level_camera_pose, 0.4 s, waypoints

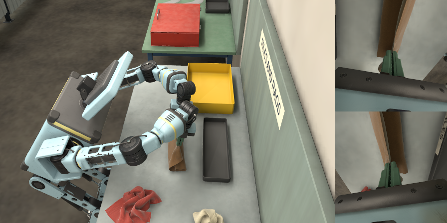R 27 1169 1117, -20 98 -2, 98 20 5, 2. L 23 1171 1282, -21 98 -1, -98 -21 -4, 2. Base. Camera 1276, -2 65 76, 100 3 0
R507792529480598498598520505002 L506793571479598499402479496002 B500500500

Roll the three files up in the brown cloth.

R518799530496600499600504505000 L517800571495600500400495496001
